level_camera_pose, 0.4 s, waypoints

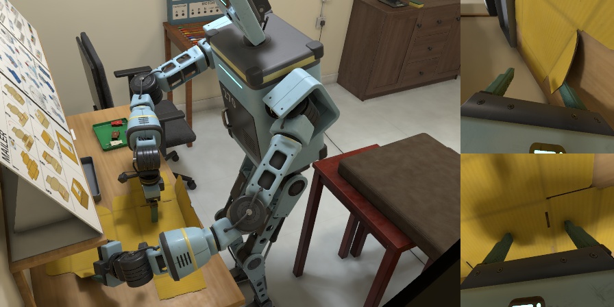R -220 1048 1058, -1 100 -1, -33 0 94, 106. L -339 993 786, -71 49 50, 19 82 -54, 90. Base. Camera 1883, 3 61 80, 100 -5 0
R445762514499600499467500594106 L415748446429549550519582446090 B500500500

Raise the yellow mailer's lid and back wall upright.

R445765515499600500467500594106 L415748446429549551518583447090 B501500500
